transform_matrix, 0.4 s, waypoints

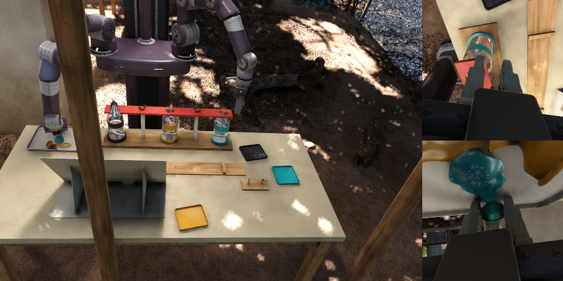R 236 -404 23, -64 -20 -74, 29 -96 0, 31. L 324 433 249, 1 0 -100, 94 -35 1, 24. Base. Camera 1590 124 1071, -77 12 -62, 8 99 10
right matrix: 0.708 0.293 -0.642 0.236 0.216 -0.956 -0.198 -0.404 -0.672 0.002 -0.740 0.023; gripper: 0.031
left matrix: 0.345 0.938 0.005 0.324 0.938 -0.345 0.000 0.433 0.002 0.005 -1.000 0.249; gripper: 0.024
base: 0.000 0.000 0.000

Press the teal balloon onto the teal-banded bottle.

right matrix: 0.709 0.285 -0.645 0.236 0.210 -0.958 -0.193 -0.404 -0.673 0.001 -0.740 0.051; gripper: 0.000
left matrix: 0.345 0.938 0.006 0.324 0.938 -0.345 0.000 0.433 0.002 0.006 -1.000 0.249
